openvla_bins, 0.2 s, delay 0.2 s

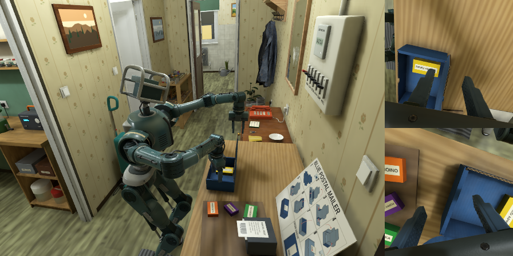R 128 247 1154, 6 89 45, -30 -41 86, 73. L 275 19 1327, 4 93 35, 97 5 -24, 44. Base. Camera 856, -7 -89 -44

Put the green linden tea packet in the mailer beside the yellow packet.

129 139 103 126 103 115 169 128 128 128 128 128 128 102 128 128 128
